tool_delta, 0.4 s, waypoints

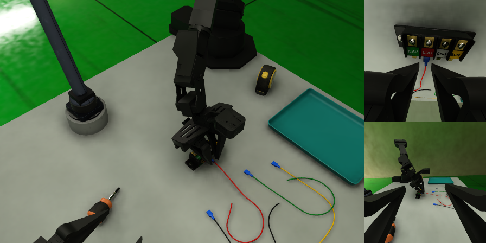R -90 516 241, 61 2 79, 79 2 -61, 66. L 74 686 495, 30 91 -29, 72 -1 70, 20. Camera 1568, 0 75 66, 100 0 0

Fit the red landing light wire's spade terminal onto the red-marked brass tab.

R500500500 L486503471503497499525
